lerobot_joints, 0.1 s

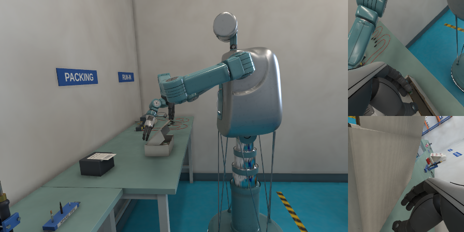R joints 63 15 -69 59 85 -49 -71, 579 -21 75, 31 5 -95, -6 100 3, 35, tips 15 22 124, 21 72 125, 4 72 125. L joints 78 22 -76 101 80 -78 -13, 413 16 205, 0 26 -97, -1 97 26, 24, tips 15 -27 124, 21 -66 125, 4 -66 125. Torso joints 342. Base. Camera 212 1194 421, 15 -97 -17, -99 -14 -6
{"right_j1.pos": 63.3, "right_j2.pos": 14.9, "right_j3.pos": -68.9, "right_j4.pos": 58.9, "right_j5.pos": 85.5, "right_j6.pos": -49.0, "right_j7.pos": -71.2, "right_grip.pos": 36, "right_thumb_x.pos": 15.2, "right_thumb_y.pos": 21.9, "right_thumb_z.pos": 124.5, "right_index_x.pos": 21.2, "right_index_y.pos": 71.9, "right_index_z.pos": 125.1, "right_middle_x.pos": 4.1, "right_middle_y.pos": 71.7, "right_middle_z.pos": 125.4, "left_j1.pos": 78.1, "left_j2.pos": 22.0, "left_j3.pos": -76.1, "left_j4.pos": 101.5, "left_j5.pos": 80.1, "left_j6.pos": -78.4, "left_j7.pos": -13.2, "left_grip.pos": 25, "left_thumb_x.pos": 14.8, "left_thumb_y.pos": -26.9, "left_thumb_z.pos": 123.9, "left_index_x.pos": 21.0, "left_index_y.pos": -66.5, "left_index_z.pos": 125.2, "left_middle_x.pos": 4.3, "left_middle_y.pos": -66.1, "left_middle_z.pos": 125.3, "t1.pos": 341.8, "forward.pos": 0.0, "left.pos": 0.0, "turn_left.pos": 0.0}

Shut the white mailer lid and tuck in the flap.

{"right_j1.pos": 62.4, "right_j2.pos": 14.7, "right_j3.pos": -69.8, "right_j4.pos": 58.5, "right_j5.pos": 85.6, "right_j6.pos": -47.3, "right_j7.pos": -71.7, "right_grip.pos": 36, "right_thumb_x.pos": 15.0, "right_thumb_y.pos": 22.0, "right_thumb_z.pos": 124.5, "right_index_x.pos": 21.3, "right_index_y.pos": 71.9, "right_index_z.pos": 125.1, "right_middle_x.pos": 4.1, "right_middle_y.pos": 71.7, "right_middle_z.pos": 125.4, "left_j1.pos": 78.0, "left_j2.pos": 22.0, "left_j3.pos": -76.2, "left_j4.pos": 101.4, "left_j5.pos": 80.1, "left_j6.pos": -78.3, "left_j7.pos": -13.3, "left_grip.pos": 25, "left_thumb_x.pos": 14.6, "left_thumb_y.pos": -27.1, "left_thumb_z.pos": 123.9, "left_index_x.pos": 21.1, "left_index_y.pos": -66.5, "left_index_z.pos": 125.1, "left_middle_x.pos": 4.3, "left_middle_y.pos": -67.1, "left_middle_z.pos": 125.8, "t1.pos": 342.2, "forward.pos": 0.1, "left.pos": 0.2, "turn_left.pos": 0.0}
